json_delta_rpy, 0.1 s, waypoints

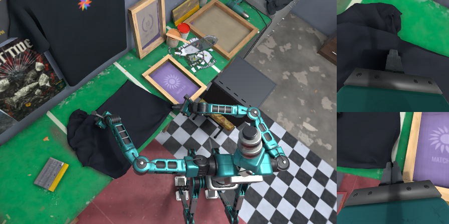R 452 308 65, 33 66 -67, 89 -45 0, 6. L 380 796 25, 32 56 -77, 87 -50 0, 0. Camera -128 555 1319, 39 -15 -91, -5 -99 14

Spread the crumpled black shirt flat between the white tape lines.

{"right": {"position": {"x": 0.0, "y": -0.2, "z": 0.1}, "rotation": {"roll": 0.0, "pitch": -0.2, "yaw": -0.3}, "grip": 0.05}, "left": {"position": {"x": -0.3, "y": 0.1, "z": 10.3}, "rotation": {"roll": 0.0, "pitch": 0.1, "yaw": -0.1}, "grip": 0.38}}
